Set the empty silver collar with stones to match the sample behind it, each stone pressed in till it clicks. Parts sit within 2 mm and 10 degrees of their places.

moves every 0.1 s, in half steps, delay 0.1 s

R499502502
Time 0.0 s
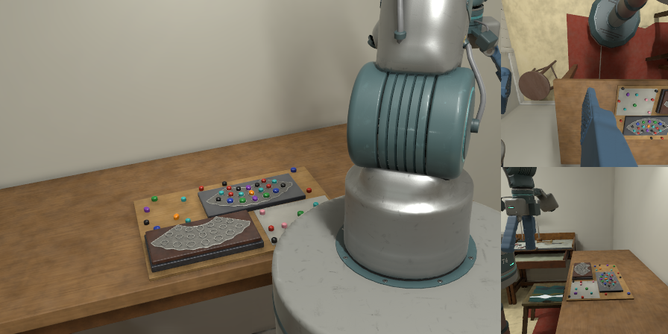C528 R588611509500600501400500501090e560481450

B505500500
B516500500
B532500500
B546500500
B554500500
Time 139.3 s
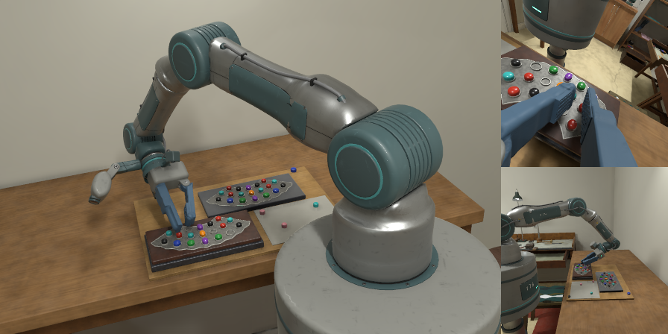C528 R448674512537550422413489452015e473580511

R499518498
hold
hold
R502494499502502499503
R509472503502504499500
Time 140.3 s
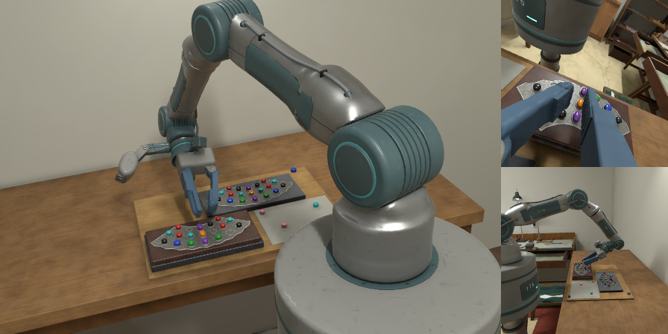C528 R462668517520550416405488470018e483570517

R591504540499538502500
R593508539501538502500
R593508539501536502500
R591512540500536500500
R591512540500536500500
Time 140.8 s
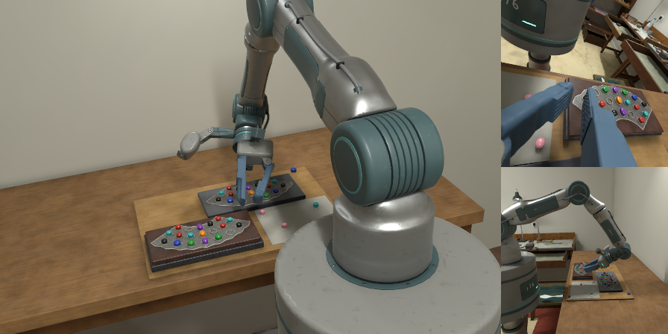C528 R488669529487549414401485506018e513564529

R591514538502536499500
R591514538502536501500
R588518536501536502500
R586522537501536502500
R577526533500536500500
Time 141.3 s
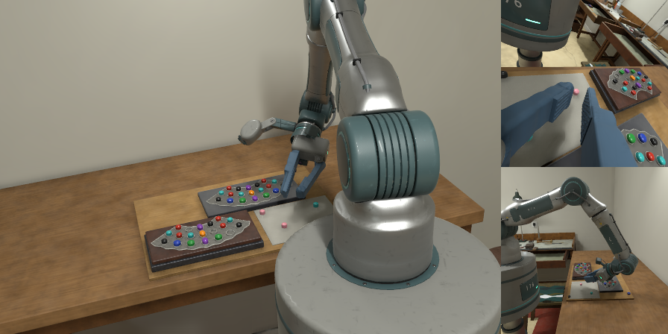C528 R511673538459549423409484538018e538566533

R567528528502532499500
R538530516502518499500
R514526506502506499500
R496516501
hold
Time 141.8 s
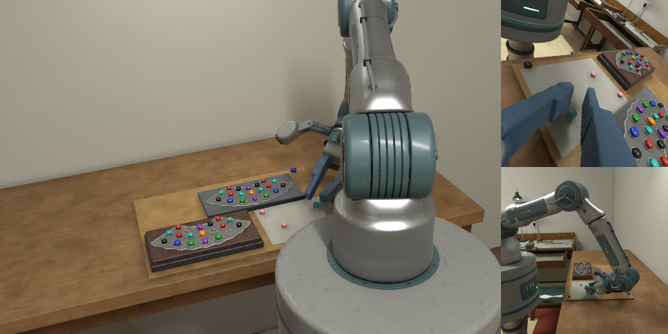C528 R520679543448549430416483551018e549570534

hold
hold
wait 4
R498508501
R496516501
R496520501
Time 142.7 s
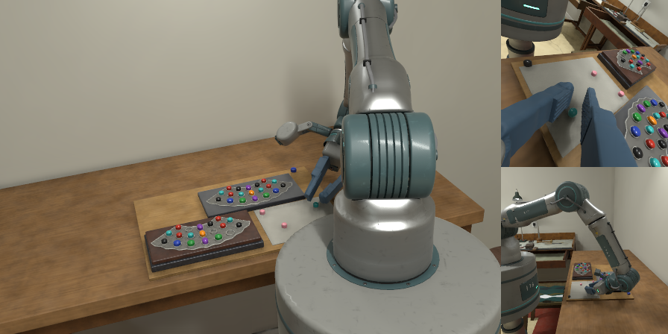C528 R520679543448550430415483551018e549570534

R498518501
R500516500
R499514498
R498510499
hold
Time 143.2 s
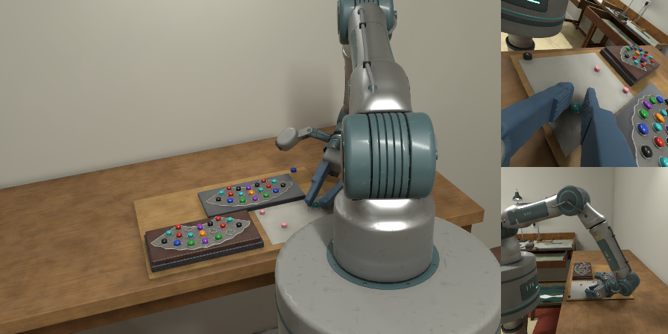C528 R520683543448549430415484551017e549574535

R496506501500500500500
hold
hold
R498506499500500500489
hold
hold
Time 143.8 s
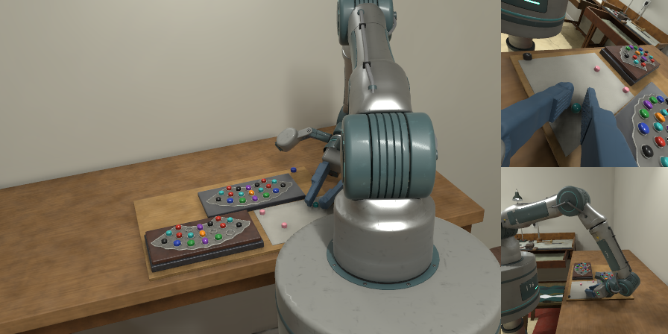C528 R520683543449549429415485551017e549574535

R496506499502500501500
hold
hold
R496496499500500500495
R493480498
